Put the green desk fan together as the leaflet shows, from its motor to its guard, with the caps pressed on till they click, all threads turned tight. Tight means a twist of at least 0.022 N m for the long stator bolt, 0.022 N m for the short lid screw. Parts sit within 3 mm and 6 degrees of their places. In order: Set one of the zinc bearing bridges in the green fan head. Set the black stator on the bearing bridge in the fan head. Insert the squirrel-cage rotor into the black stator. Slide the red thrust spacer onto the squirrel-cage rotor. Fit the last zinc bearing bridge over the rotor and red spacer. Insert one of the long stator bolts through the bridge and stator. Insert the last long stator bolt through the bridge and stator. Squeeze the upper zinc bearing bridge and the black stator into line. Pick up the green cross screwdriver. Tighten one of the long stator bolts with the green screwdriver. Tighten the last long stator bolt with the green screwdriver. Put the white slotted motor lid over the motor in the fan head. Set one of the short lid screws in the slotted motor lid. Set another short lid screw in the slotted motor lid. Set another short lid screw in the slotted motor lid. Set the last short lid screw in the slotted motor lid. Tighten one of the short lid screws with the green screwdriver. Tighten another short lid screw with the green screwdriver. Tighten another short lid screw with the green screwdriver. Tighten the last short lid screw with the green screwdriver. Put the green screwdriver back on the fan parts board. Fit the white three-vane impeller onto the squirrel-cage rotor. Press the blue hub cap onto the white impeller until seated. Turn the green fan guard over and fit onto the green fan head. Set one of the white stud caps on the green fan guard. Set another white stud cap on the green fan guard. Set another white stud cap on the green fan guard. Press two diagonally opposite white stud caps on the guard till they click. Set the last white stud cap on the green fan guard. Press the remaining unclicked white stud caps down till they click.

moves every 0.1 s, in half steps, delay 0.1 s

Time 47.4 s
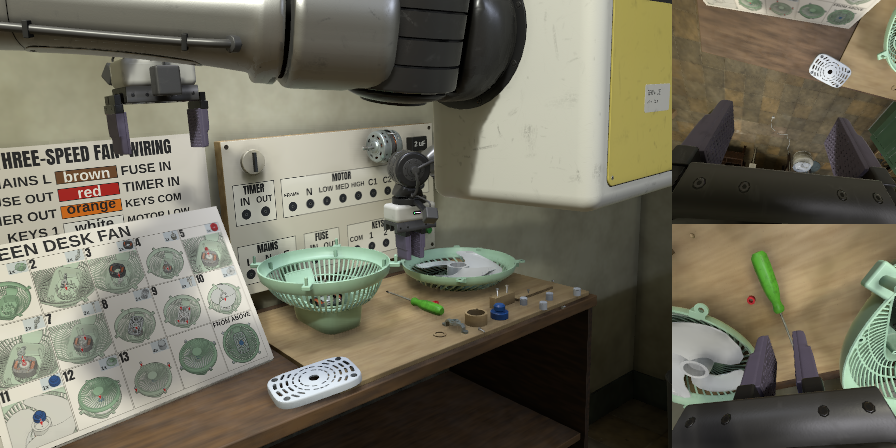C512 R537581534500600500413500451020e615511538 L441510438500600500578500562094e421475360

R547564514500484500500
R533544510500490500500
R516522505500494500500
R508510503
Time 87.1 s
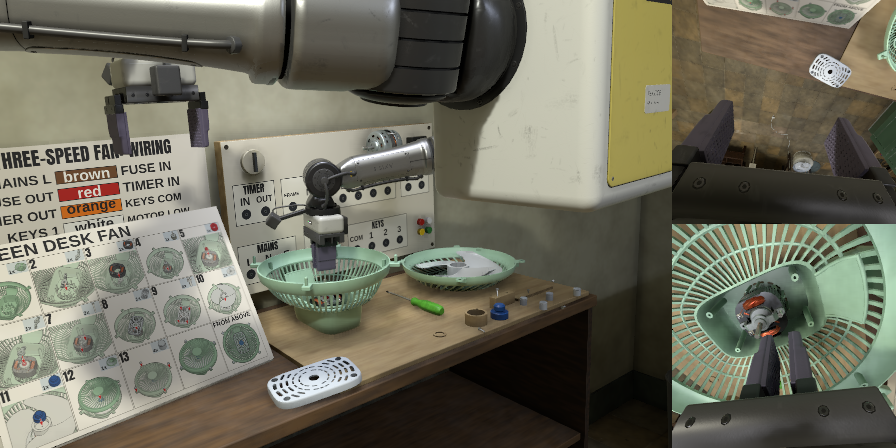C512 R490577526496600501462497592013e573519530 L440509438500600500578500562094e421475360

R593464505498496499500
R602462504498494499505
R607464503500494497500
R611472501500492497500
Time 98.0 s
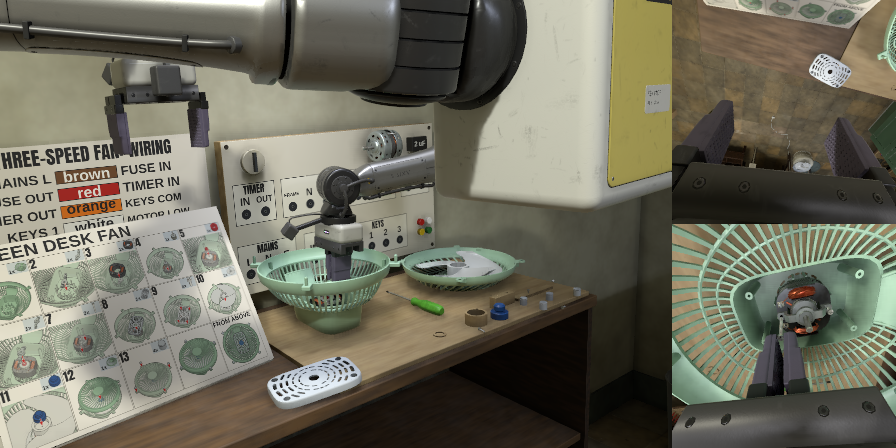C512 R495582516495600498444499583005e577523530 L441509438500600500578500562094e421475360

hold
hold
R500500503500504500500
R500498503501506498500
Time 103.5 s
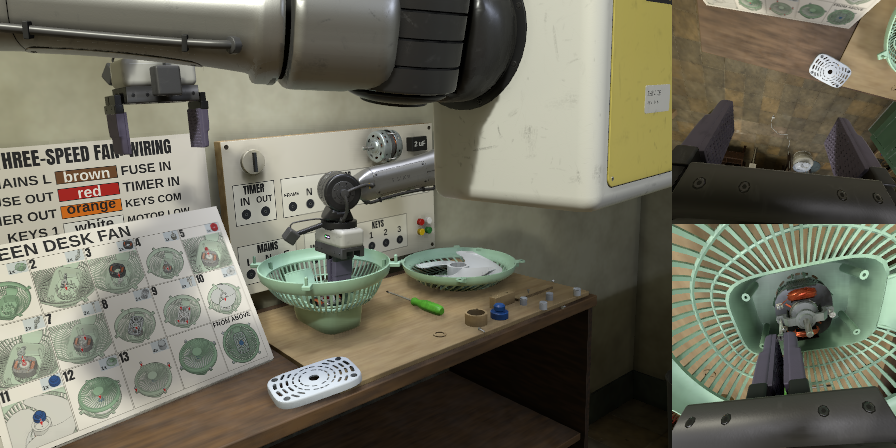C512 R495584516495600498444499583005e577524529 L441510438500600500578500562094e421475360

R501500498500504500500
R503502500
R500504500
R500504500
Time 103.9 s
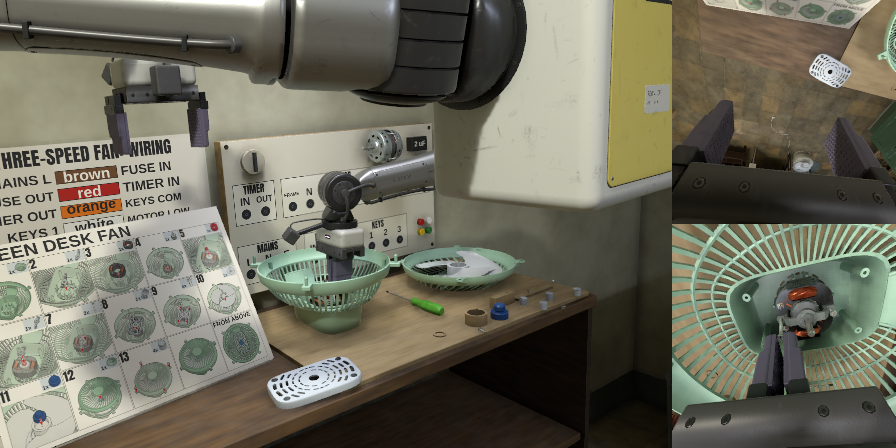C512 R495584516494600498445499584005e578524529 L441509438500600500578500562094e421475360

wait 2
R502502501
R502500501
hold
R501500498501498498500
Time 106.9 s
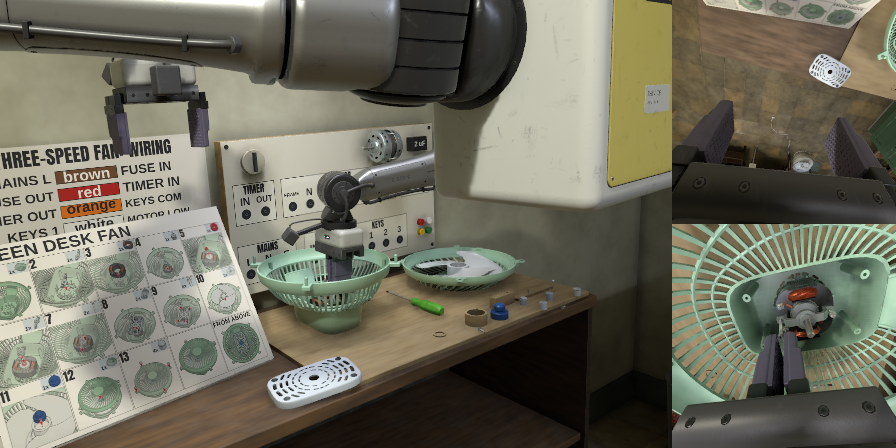C512 R495584516495600498445499583005e577524529 L441509438500600500578500562094e421475360

hold
R502502501
hold
R500504500
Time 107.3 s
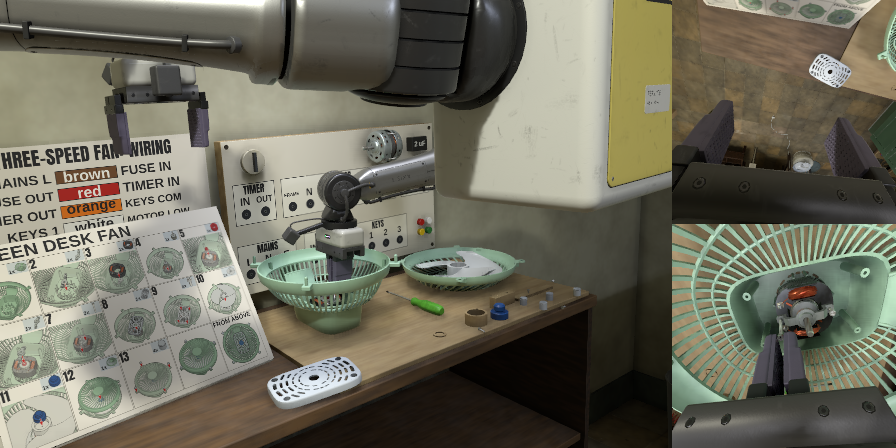C512 R496584516495600498445499583005e577524529 L441509438500600500578500562094e421475360

R500502500
hold
hold
R500500500
R500498500
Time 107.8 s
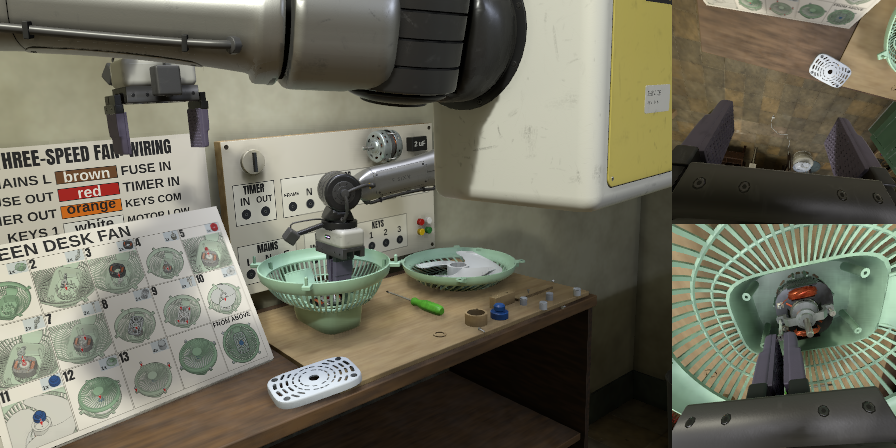C512 R495584516495600498445499583005e577524529 L441509438500600500578500562094e421475360

hold
R497498500500498500500
R497502500
hold
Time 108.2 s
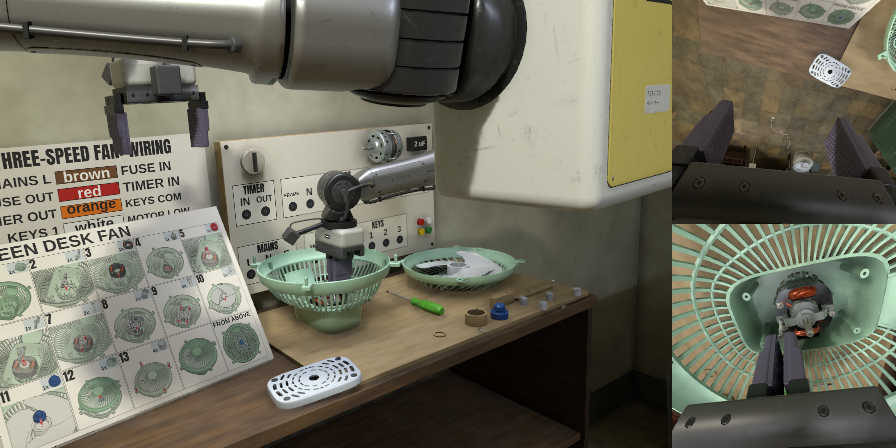C512 R495584516495600498444499583005e577524529 L441509438500600500578500562094e421475360

hold
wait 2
R501498498
hold
R501498498500498500500
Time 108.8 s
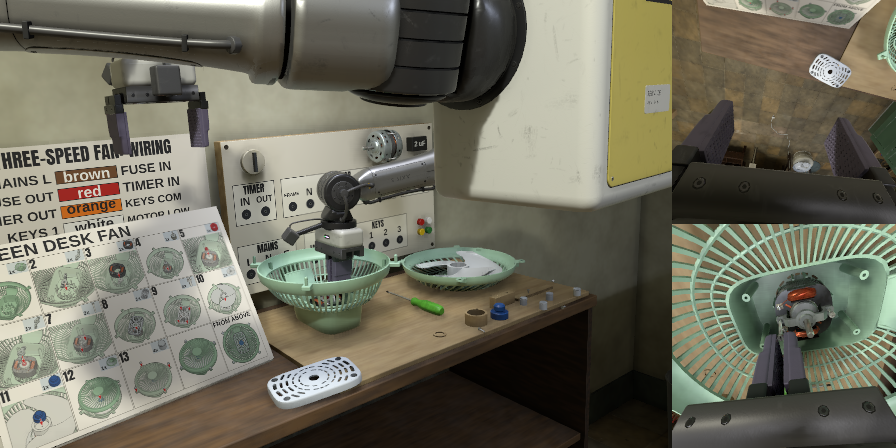C512 R495584516495600498444499583005e577524529 L441509438500600500578500562094e421475360

R500502500
R500504500
hold
hold
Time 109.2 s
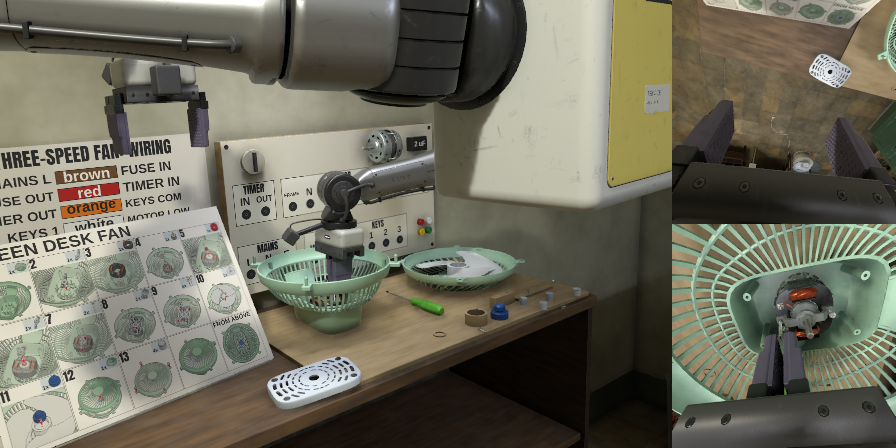C512 R495584516495600498443499582005e577524529 L441509438500600500578500562094e421475360

R501500498
R501498498
R500498500500498500500
R500500503500494500500
hold
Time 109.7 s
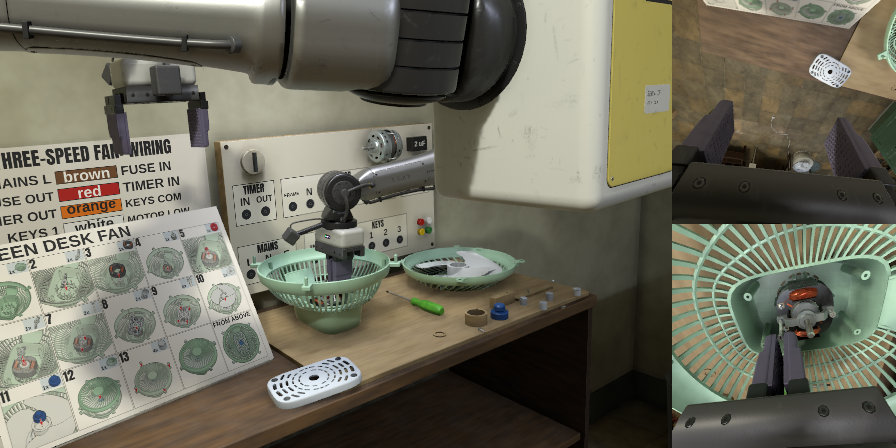C512 R495584516495600498442499582005e577524530 L441509438500600500578500562094e421475360

R500502503
R500502500
hold
hold
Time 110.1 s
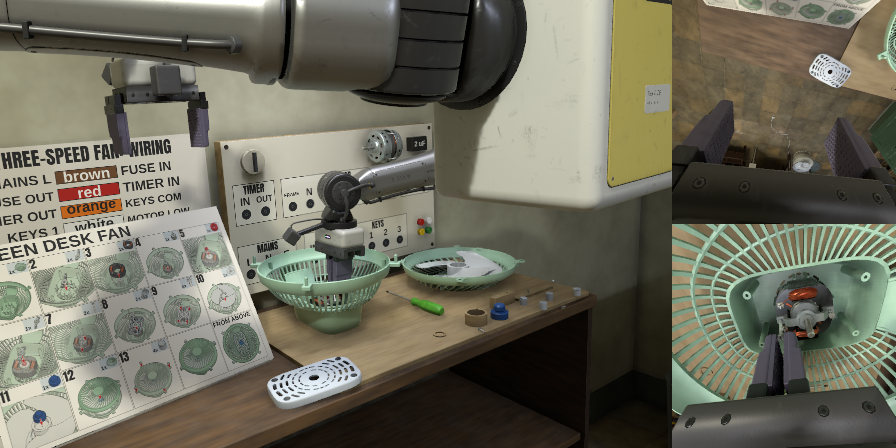C512 R495584516495600498441498581005e577524530 L441509438500600500578500562094e421475360

R500500500
R500498500
R498498499500502500500
R498500499500504500500
hold
R500504500
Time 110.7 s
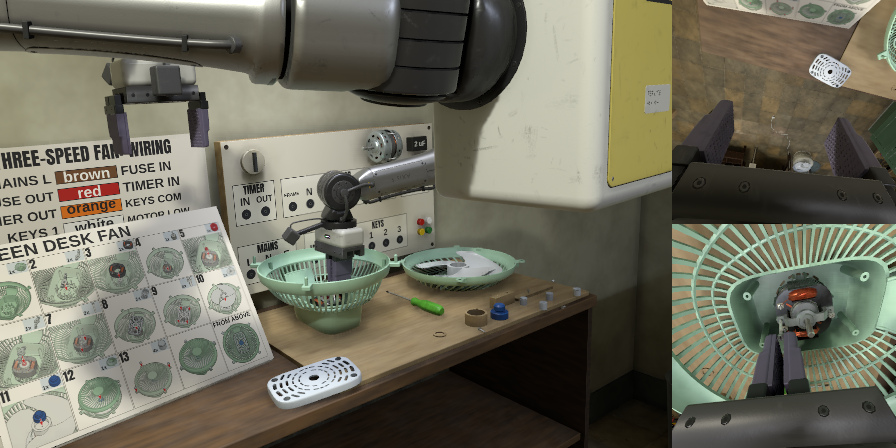C512 R495584516495600498442498582005e577524529 L441509438500600500578500562094e421475360

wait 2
R500500500
R500498500
R501498498
hold
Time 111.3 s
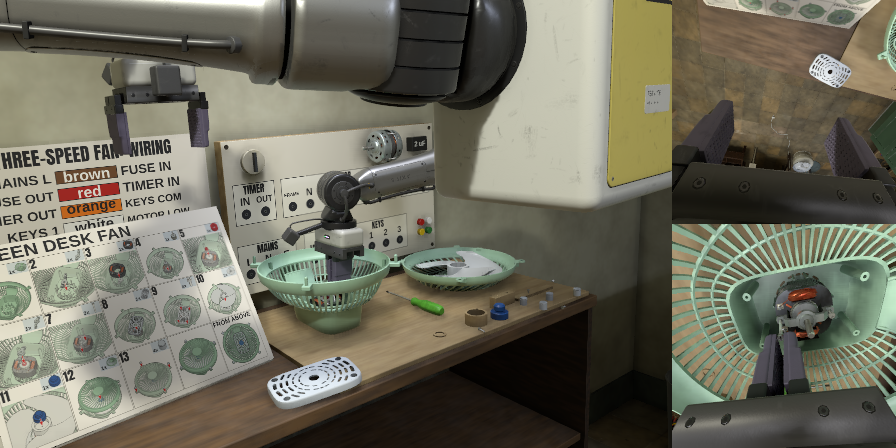C512 R495584516495600498442498582005e577524529 L441509438500600500578500562094e421475360

R501502498
R500504500
hold
R500502500
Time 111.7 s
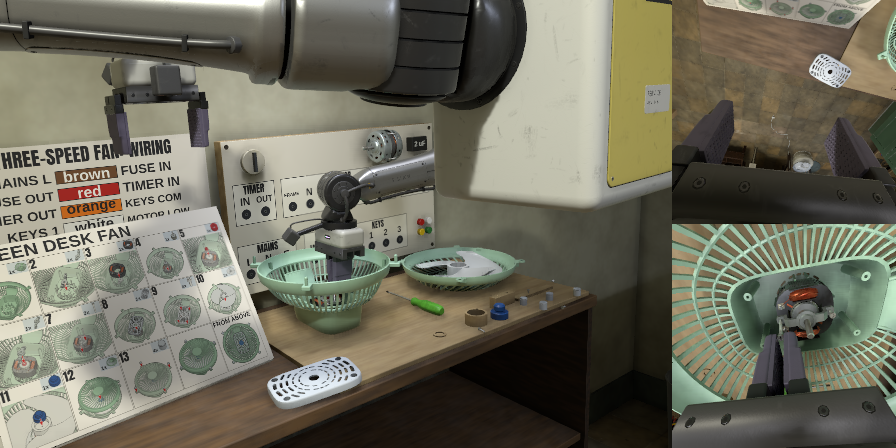C512 R495584516495600498442498582005e577524529 L441509438500600500578500562094e421475360

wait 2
R500500500
R500498500
hold
R497498500
R497502500
hold
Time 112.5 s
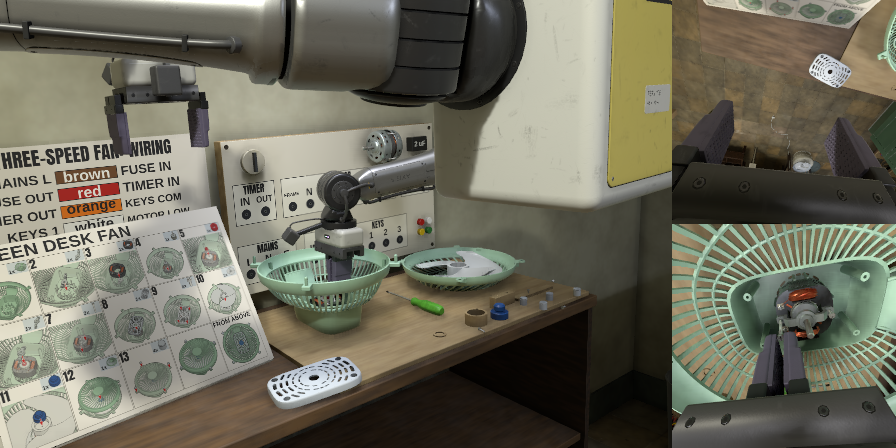C512 R495584516495600498442498582005e577524529 L441509438500600500578500562094e421475360

R501504498
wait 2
R500500500
R500502500
R500518500
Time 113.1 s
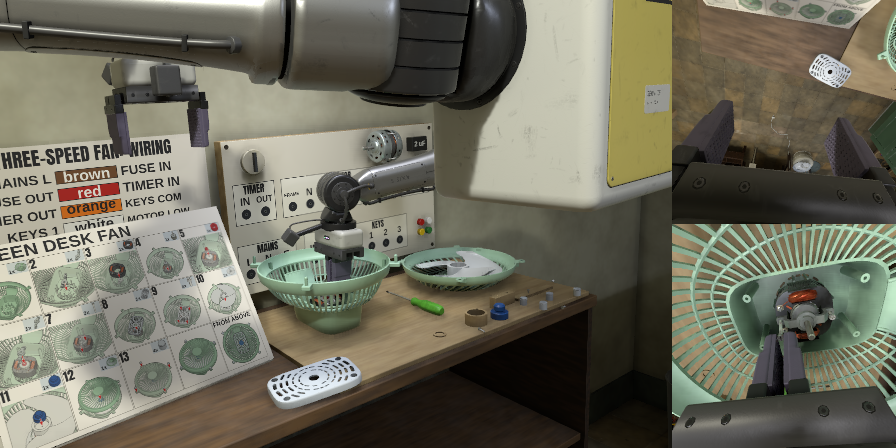C512 R495584516495600498442498582005e577524529 L441509438500600500578500562094e421475360

R500530500
R501526498
hold
hold
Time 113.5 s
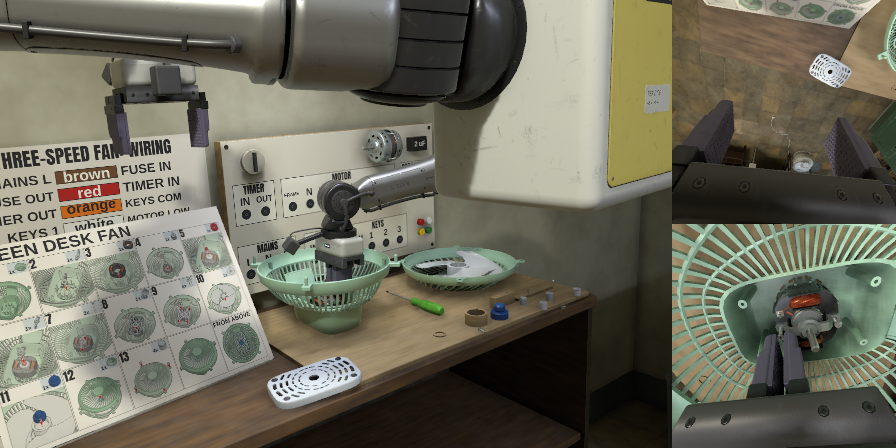C512 R495589516495600498442498582005e577526528 L441509438500600500578500562094e421475360

hold
R500498500500500500510
R500498500500500500508
hold
hold
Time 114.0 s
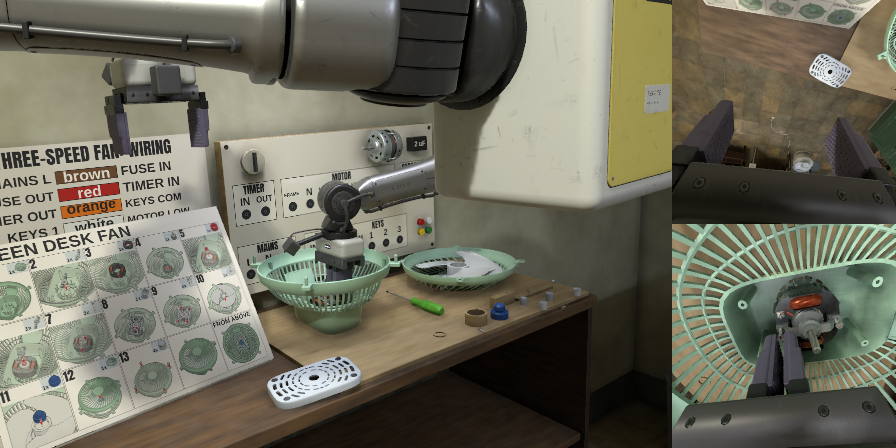C512 R495589516495600498442498582005e577526528 L441509438500600500578500562094e421475360

hold
hold
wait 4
R500490500
R500470500
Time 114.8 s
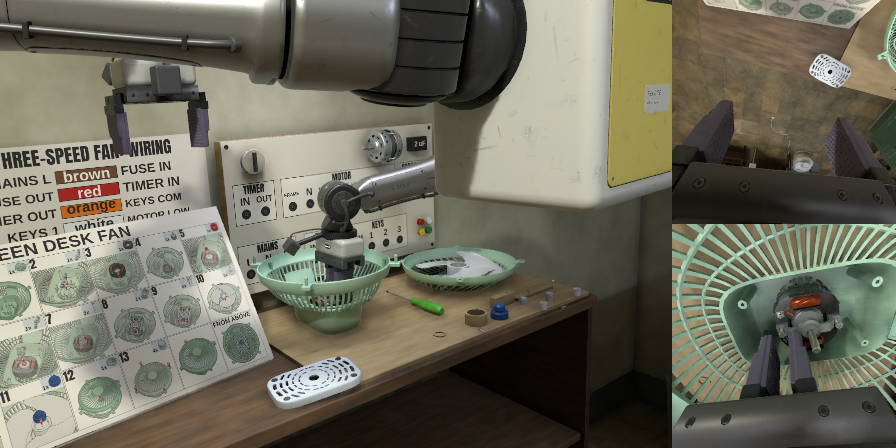C512 R495588516495600498442499582013e577526528 L441509438500600500578500562094e421475360

R499456502
R499452502
R500462500
R500480500
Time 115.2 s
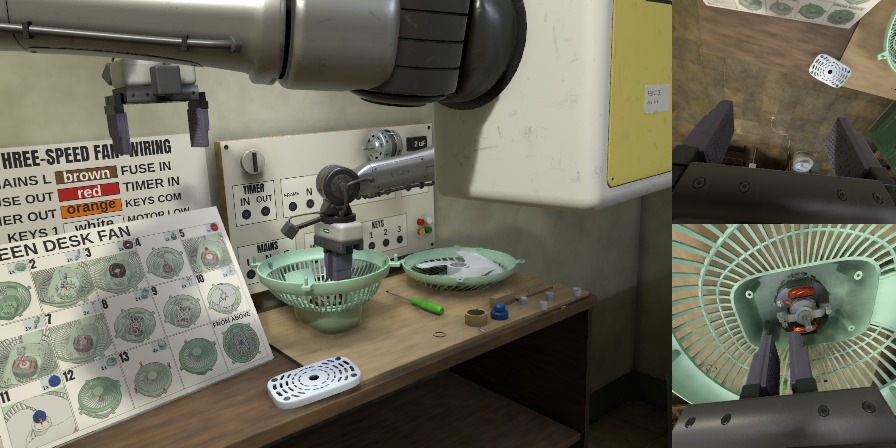C512 R495579516495600498442498582013e577521530 L441509438500600500578500562094e421475360

hold
hold
hold
R488508506500500497528
R474518513501500496540
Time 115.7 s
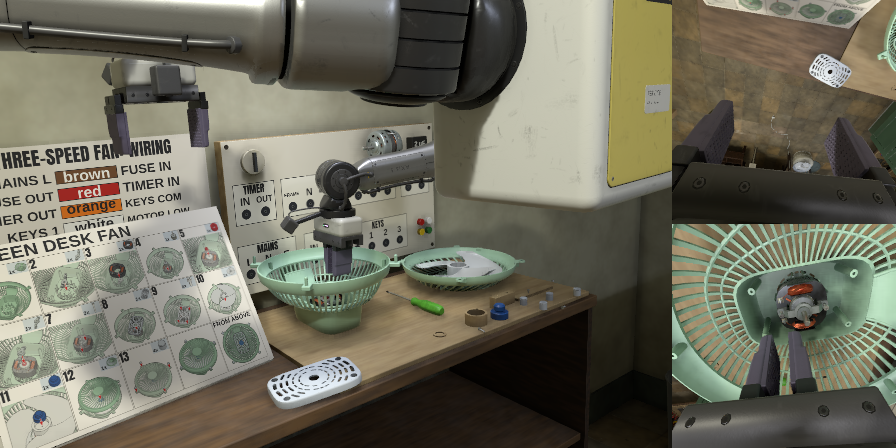C512 R495579516495600498442499582013e576521530 L441509438500600500578500562094e421475360

R468524515502500494540
R469522514503500492540
R483514509502500494540
R495512503501500498540
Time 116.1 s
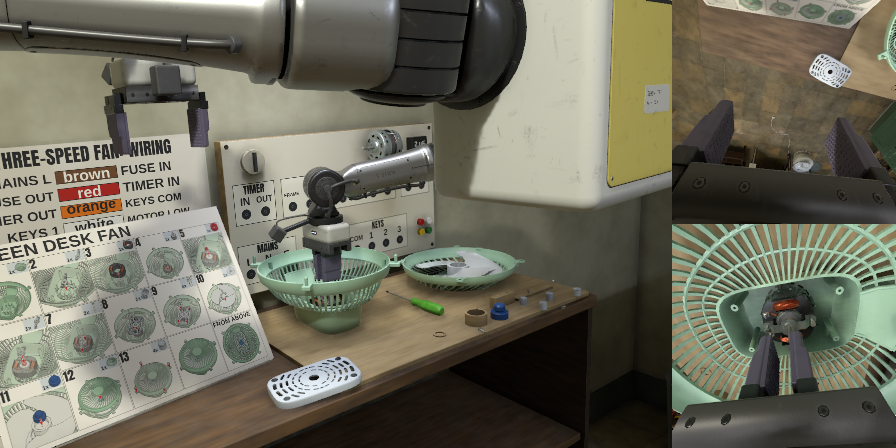C512 R488582519500600500442500582023e568521527 L441509438500600500578500562094e421475360

R503510500500500500540
R500500500500500500536
R499498502
hold
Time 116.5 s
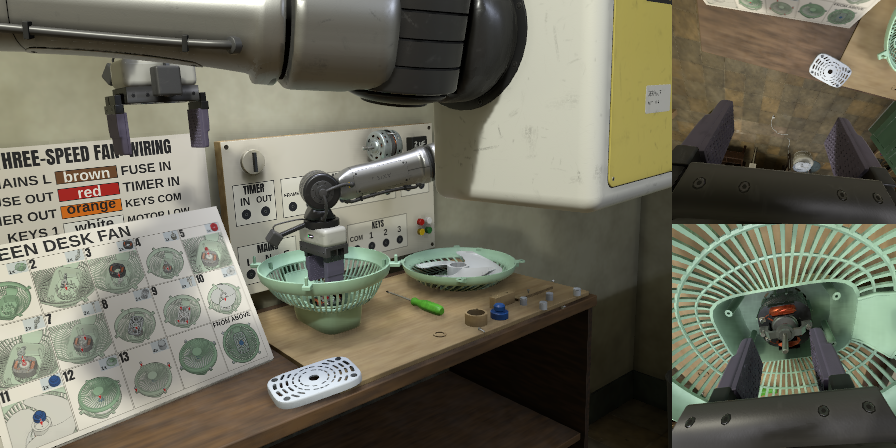C512 R488583519500600500443500582059e568522527 L441509438500600500578500562094e421475360

hold
R501504498
R500526500
R500552500
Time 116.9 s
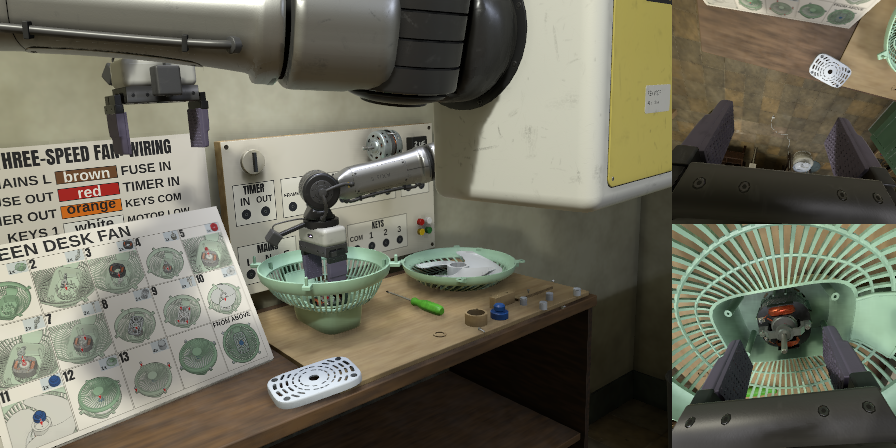C512 R488584519500600500443500582073e568523526 L441509438500600500578500562094e421475360

R501558498
R501548498
R499526502
hold
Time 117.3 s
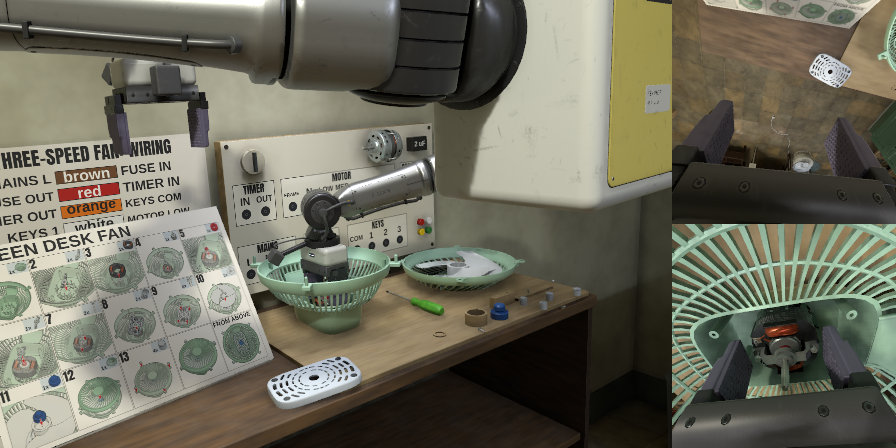C512 R488595519500600500443500582073e567527523 L441509438500600500578500562094e421475360

R500500500
R500500500500500500495
hold
R500500500
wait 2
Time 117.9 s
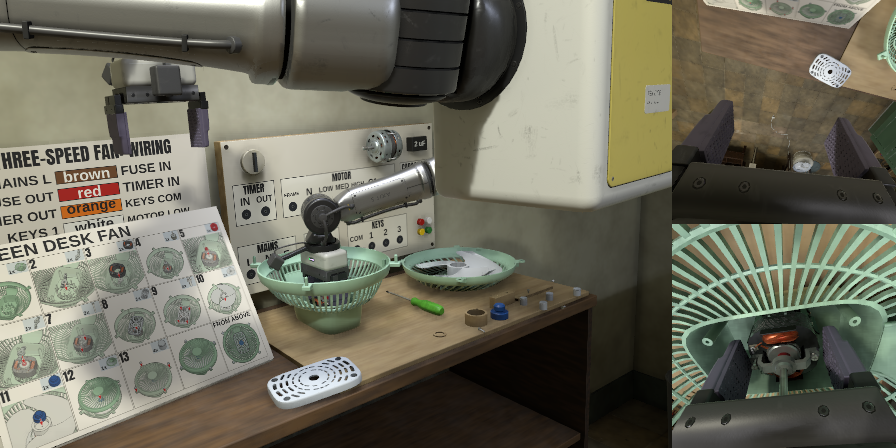C512 R488595519500600500442500582070e567527523 L441509438500600500578500562094e421475360

R500500500500500500495
hold
R500500500500500500495
hold
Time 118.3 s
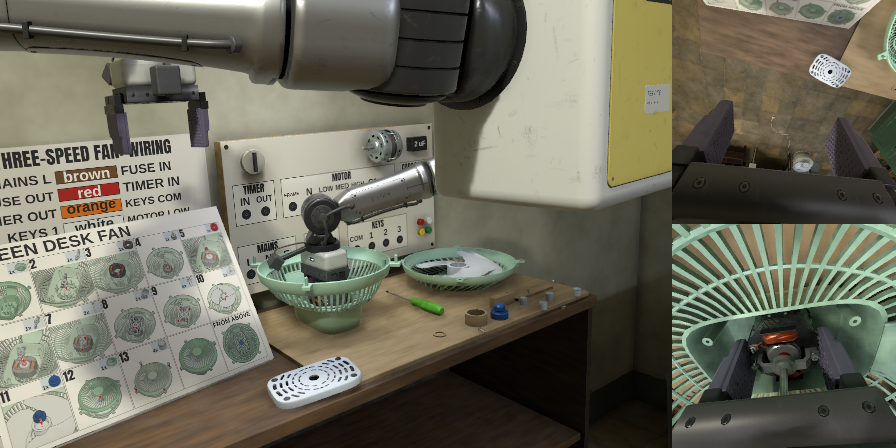C512 R488595519500600500442500582062e567527523 L441509438500600500578500562094e421475360

hold
hold
R500500500500500500495
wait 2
R502500501
R503498502
hold
R500498503
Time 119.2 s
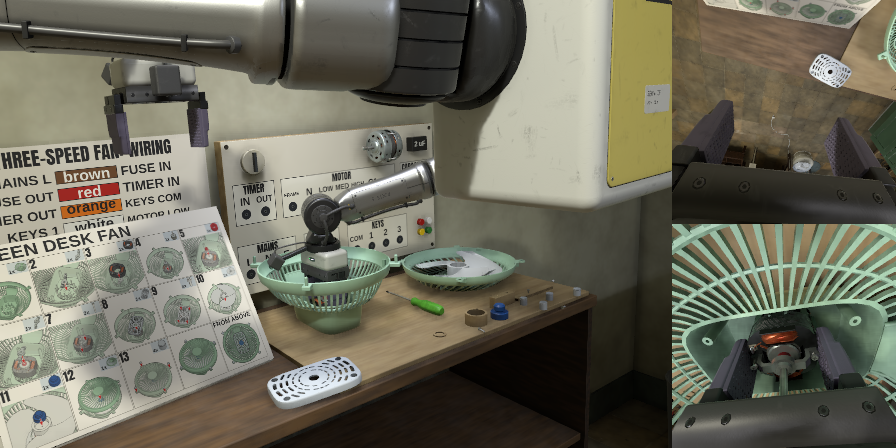C512 R488595519500600500442500582062e567527523 L441509438500600500578500562094e421475360

hold
R499498502
R497498500
hold
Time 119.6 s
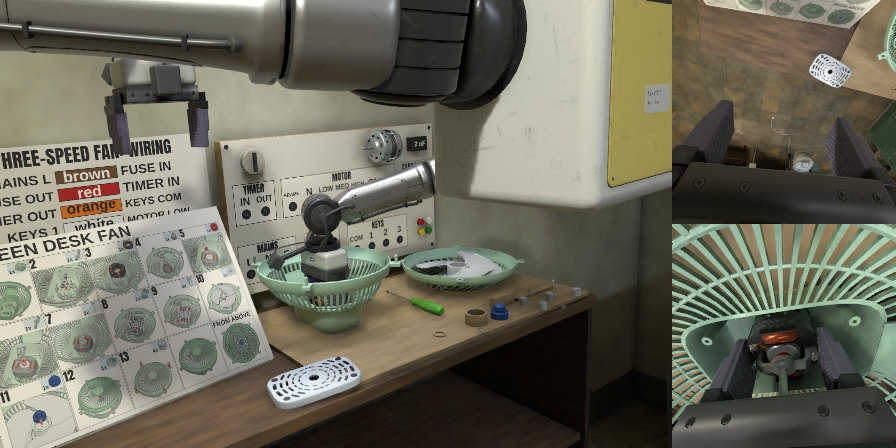C512 R488595520500600500442500582062e567527523 L441509438500600500578500562094e421475360

R498498499
R500498497
hold
R500498497
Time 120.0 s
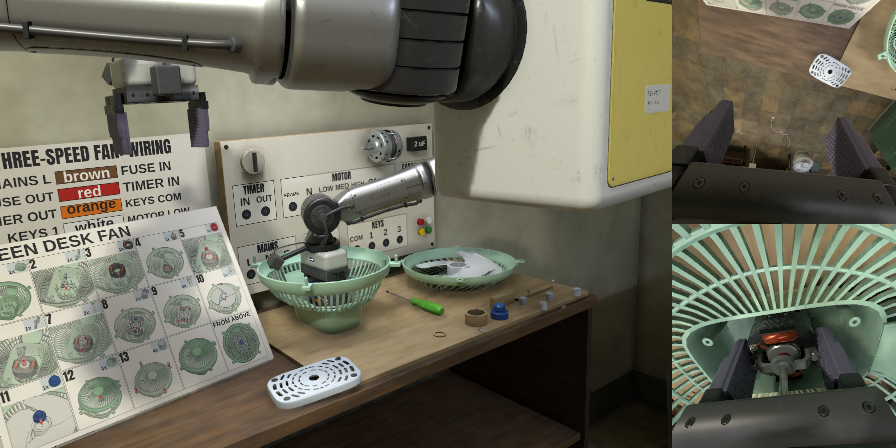C512 R488595519500600500443500582062e567527523 L441509438500600500578500562094e421475360

R501498498
hold
R503498500
hold
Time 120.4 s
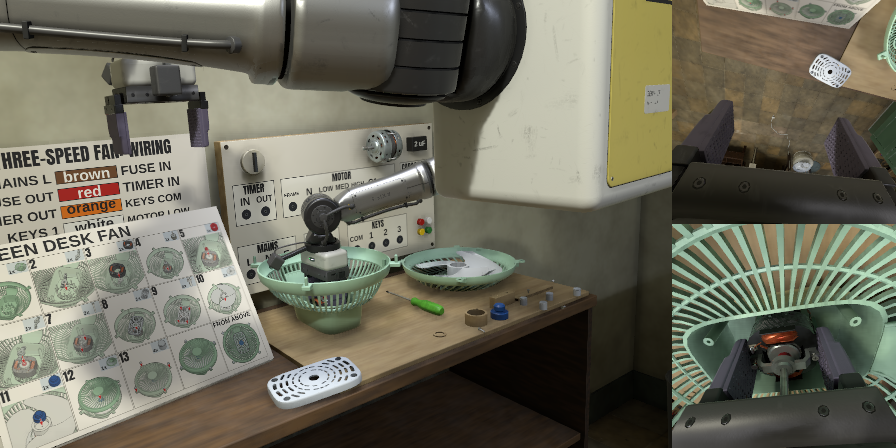C512 R488595519500600500442500582062e567527523 L441509438500600500578500562094e421475360

R502500501
R499500502
R497500500500502500500
R497500500500504500500
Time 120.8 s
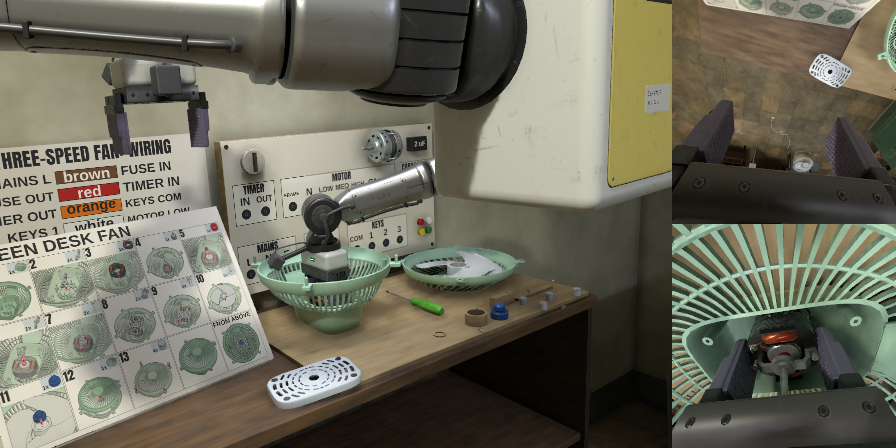C512 R488595519500600500443500582062e567527523 L441509438500600500578500562094e421475360

hold
hold
hold
R500500500500500500510
R500500500500500500508
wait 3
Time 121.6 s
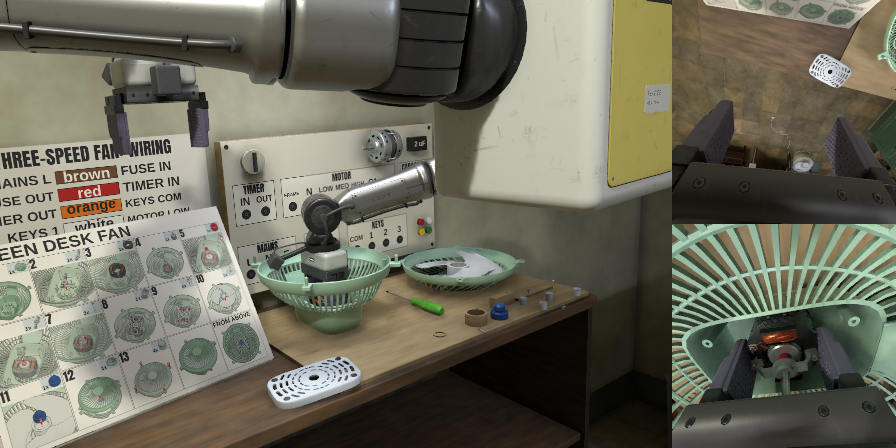C512 R488595519500600500444500583062e567527523 L441509438500600500578500562094e421475360

hold
hold
hold
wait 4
R500492500
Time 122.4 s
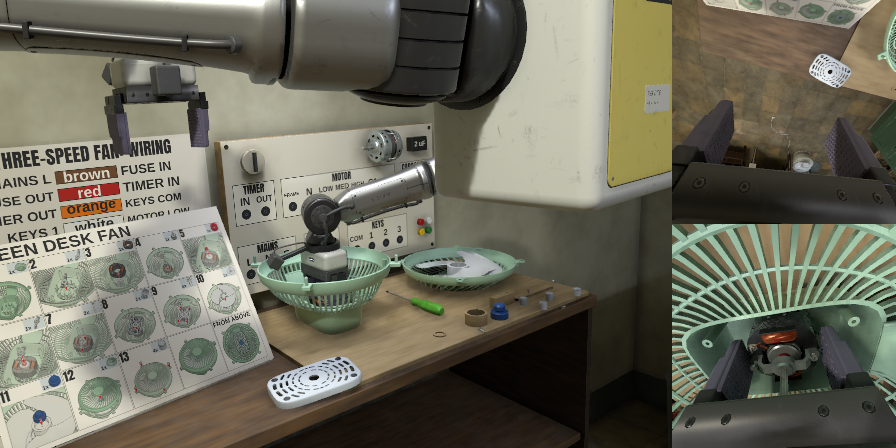C512 R488595519500600500444500583070e567527523 L441509438500600500578500562094e421475360

R500476500
R499458502
R500442503
R500436500
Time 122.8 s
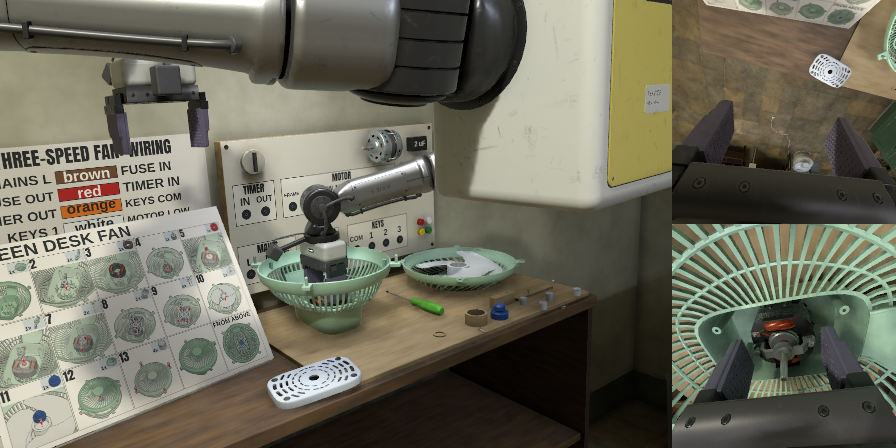C512 R488587519500600500444500583070e568524526 L441509438500600500578500562094e421475360

R500442500
R500462500
R500482500
R500494500
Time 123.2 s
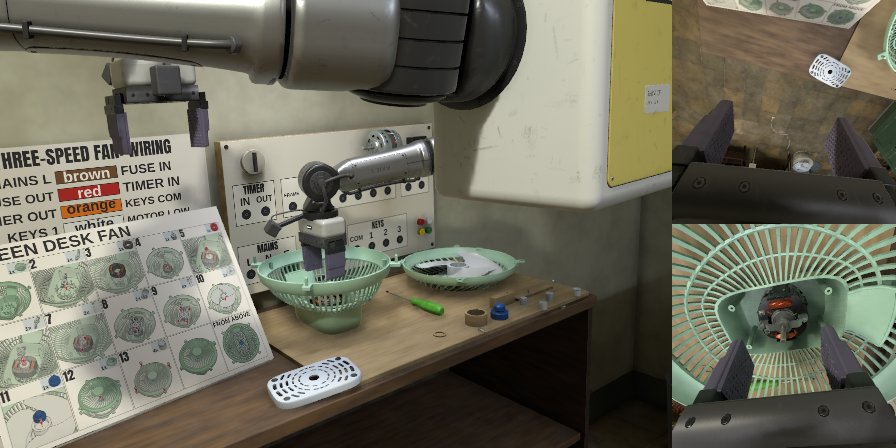C512 R488579519500600500444500583070e568520528 L441509438500600500578500562094e421475360

hold
hold
hold
hold
R501520498
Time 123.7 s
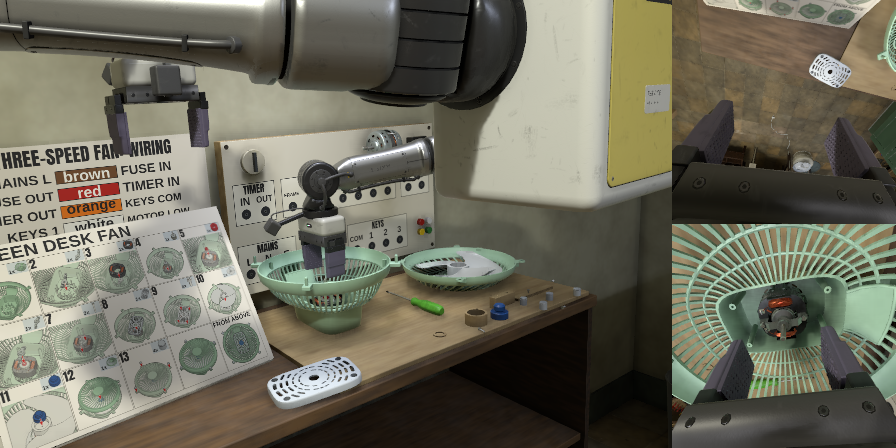C512 R488578520500600500444500583070e568520528 L441509438500600500578500562094e421475360

R501536498500500500503
R502530497
R501516498
R499526502
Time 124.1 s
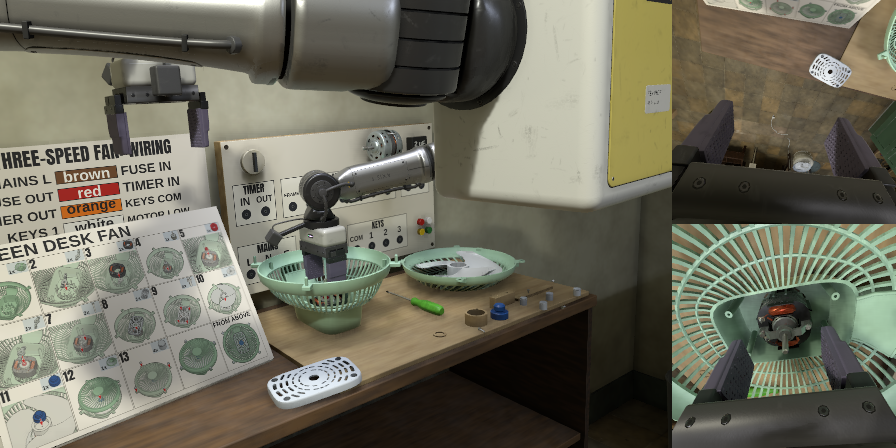C512 R488584519500600500444500583073e568522527 L441509438500600500578500562094e421475360

R499548502
R501556498
R501548498
R500528500
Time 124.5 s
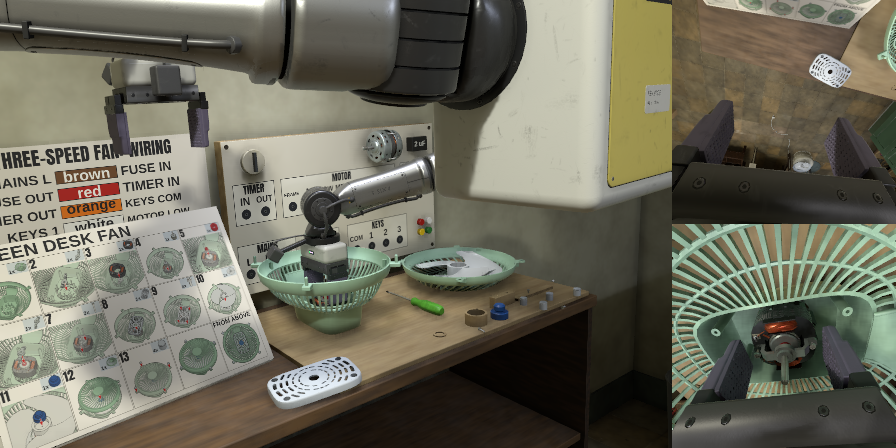C512 R488594519500600500444500583073e567527524 L441509438500600500578500562094e421475360

hold
hold
R502500501500500500495
hold
hold
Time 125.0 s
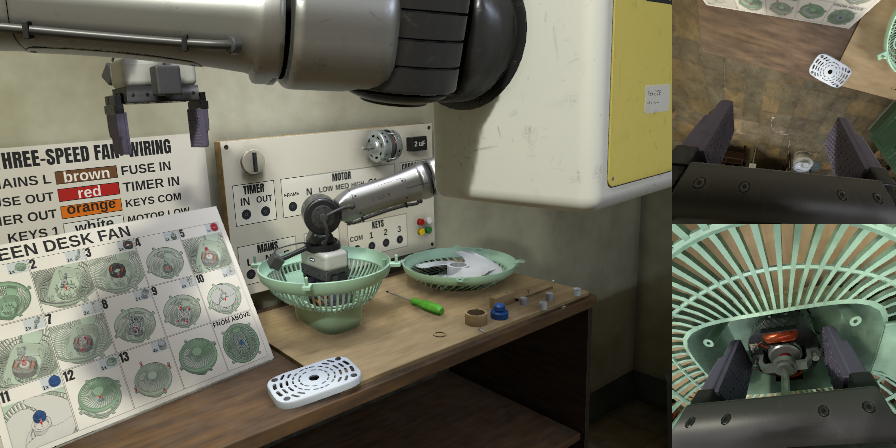C512 R488595519500600500444500583073e567527523 L441509438500600500578500562094e421475360

hold
R500500500500500500495
hold
R500498500500500500495
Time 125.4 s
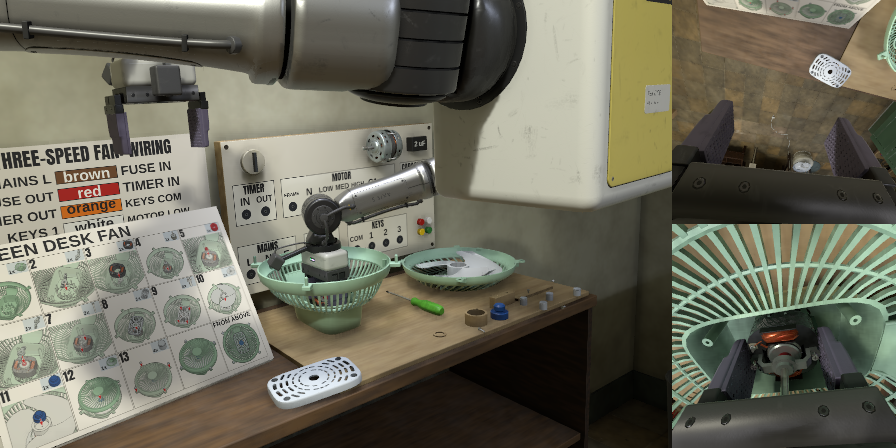C512 R488595519500600500444500583063e567527523 L441509438500600500578500562094e421475360

hold
R498500499500500500495
hold
hold
R502498501
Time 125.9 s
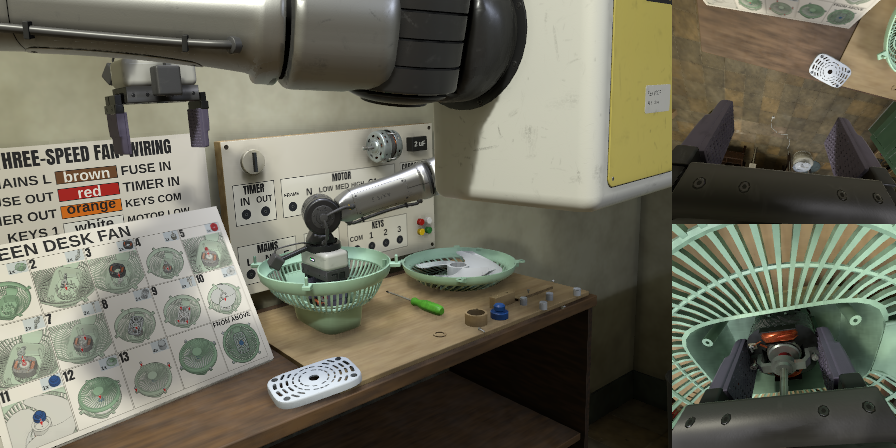C512 R488595519500600500444500583062e567527523 L441509438500600500578500562094e421475360

hold
R500498503
hold
R498498503
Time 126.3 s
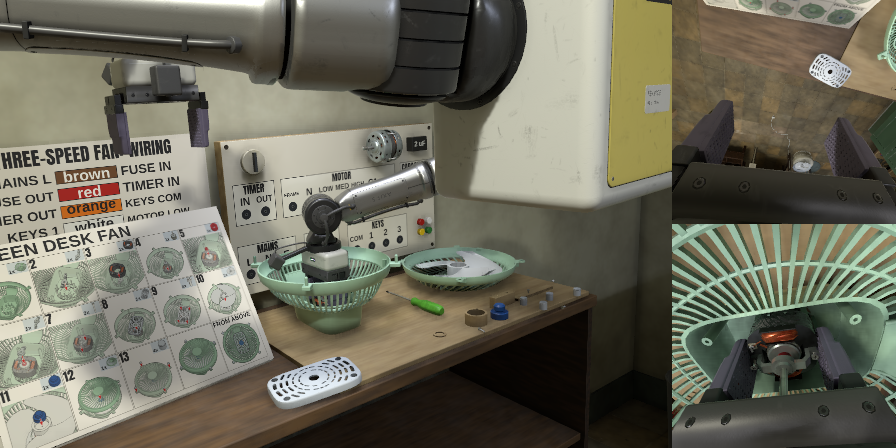C512 R489595520500600500444500583062e567527524 L441509438500600500578500562094e421475360

R496498502
R496498499
hold
R497498498
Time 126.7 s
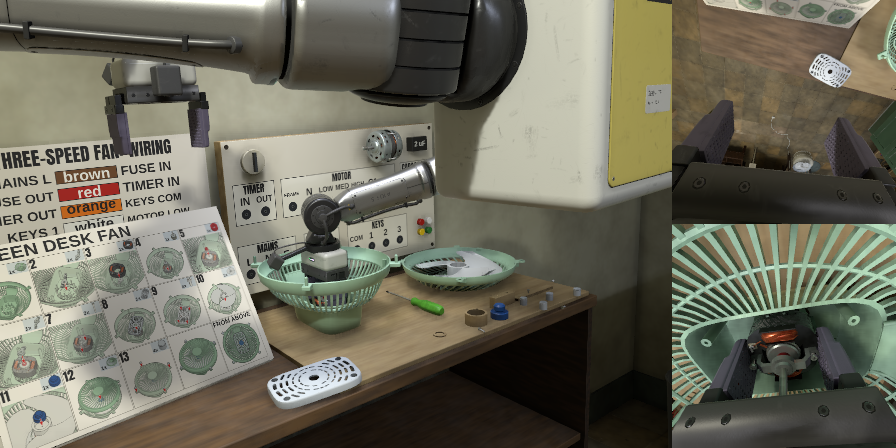C512 R488595520500600500444500583062e567527523 L441510438500600500578500562094e421475360

R498498496
hold
R501498496
R502498497
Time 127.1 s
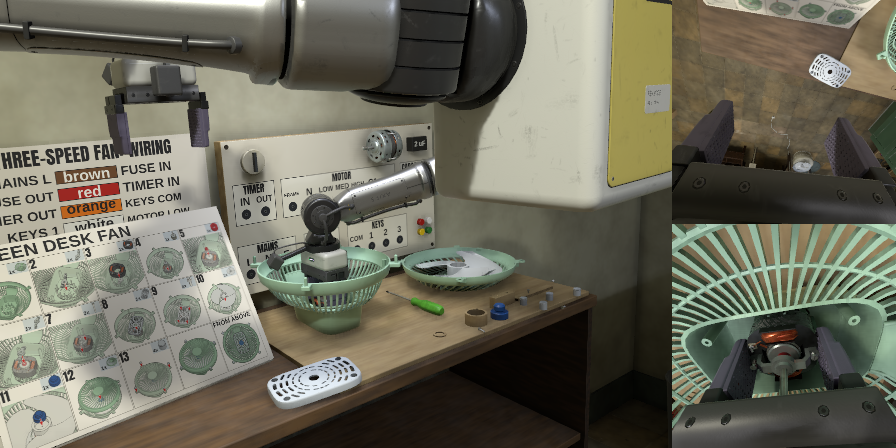C512 R488595519500600500444500583062e567527523 L441509438500600500578500562094e421475360

hold
R503498500
R503498502
hold
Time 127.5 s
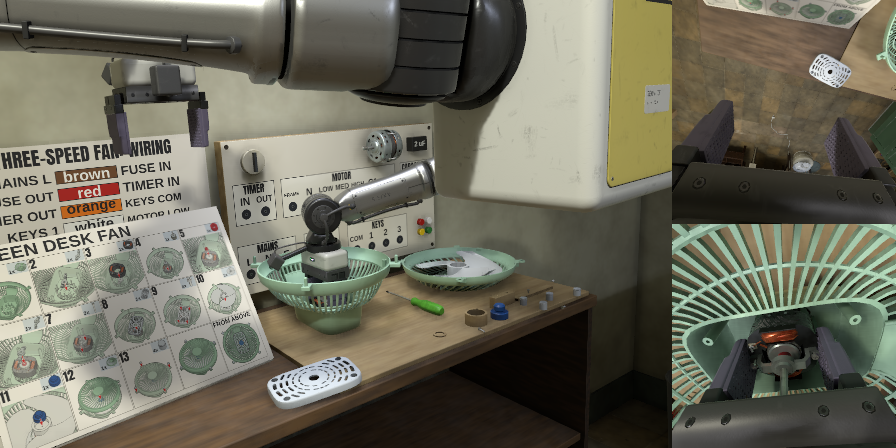C512 R489595519500600500444500583062e567527524 L441509438500600500578500562094e421475360

R499498502
R499500502
R499500502
hold
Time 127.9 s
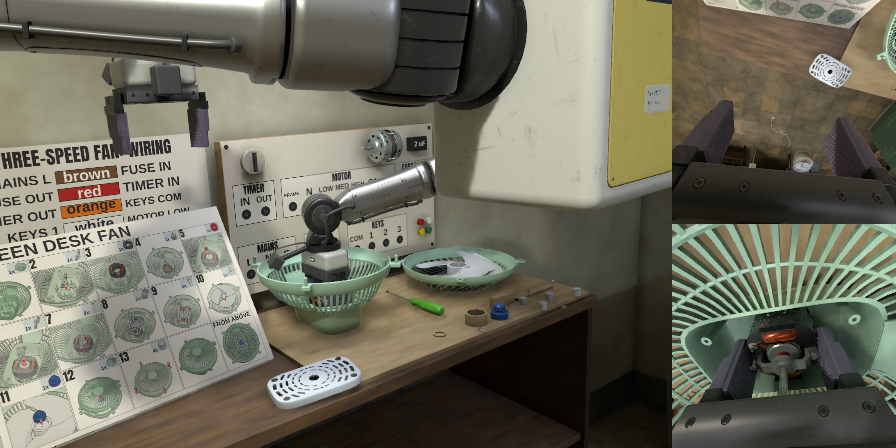C512 R488595519500600500444500583062e567527523 L441509438500600500578500562094e421475360

hold
hold
R499500502500500500510
R499500502500500500508
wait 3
